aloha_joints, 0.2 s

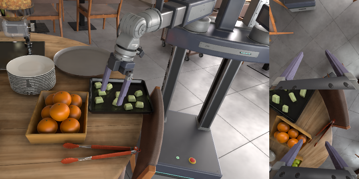R joints 30 65 65 -3 -77 11, 550 -474 946, 17 -16 -97, 66 75 0, 80. L joints 0 155 188 0 -90 0, 793 169 939, 0 0 -100, 0 100 0, 80. Torso joints 688. Camera 1108 -388 1378, -82 -2 -58, -12 98 14
[-0.001, 0.155, 0.188, -0.001, -1.571, 0.001, 1.00, 0.527, 0.065, 0.065, -0.050, -1.338, 0.198, 1.00, 0.688]

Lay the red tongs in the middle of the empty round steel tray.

[-0.001, 0.155, 0.188, 0.000, -1.571, 0.001, 1.00, 0.477, 0.070, 0.070, -0.111, -1.305, 0.405, 1.00, 0.688]
